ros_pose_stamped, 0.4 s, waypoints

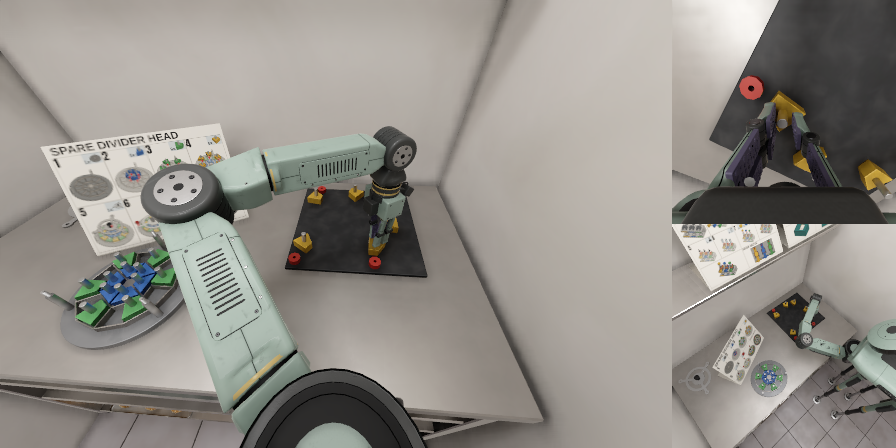R 659 -123 69, 0 0 -100, 88 47 0, 20. Base. Camera 239 -2 508, 73 -2 -68, -2 -100 0
pose: {position: {x: 0.6585, y: -0.1234, z: 0.0689}, orientation: {x: -0.513, y: -0.858, z: 0.001, w: 0.002}}
gripper: {position: 0.0201}
base: {forward: 0.0000, left: 0.0000, turn_left: 0.000}

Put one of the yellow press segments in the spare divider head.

pose: {position: {x: 0.6585, y: -0.1235, z: 0.0581}, orientation: {x: -0.520, y: -0.854, z: 0.000, w: 0.000}}
base: {forward: 0.0000, left: -0.0002, turn_left: 0.000}
